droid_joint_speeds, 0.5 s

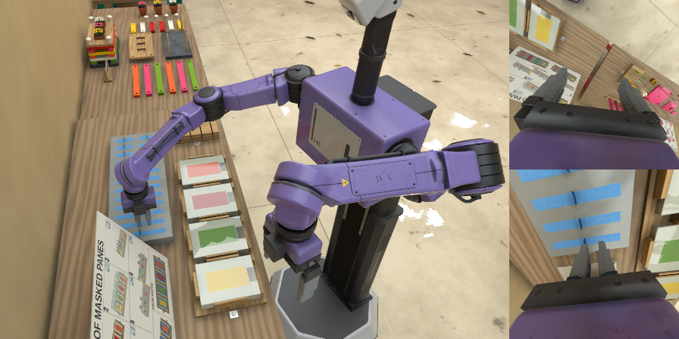R joints 79 28 93 56 -67 -99 -16, 645 -229 57, 0 0 -100, -96 28 0, 18. L joints 155 35 30 76 -2 -117 54, 525 332 422, 0 0 -100, 0 100 0, 94. Torso joints 806. Base. Camera 805 650 1054, -40 -62 -68, -85 52 2

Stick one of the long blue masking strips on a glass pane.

[-0.01, -0.07, 0.01, -0.13, 0.02, -0.01, -0.07, 0.80, -0.05, -0.03, 0.01, -0.06, 0.01, 0.00, -0.02, 0.00, 0.000, 0.043, -0.001, -0.057]
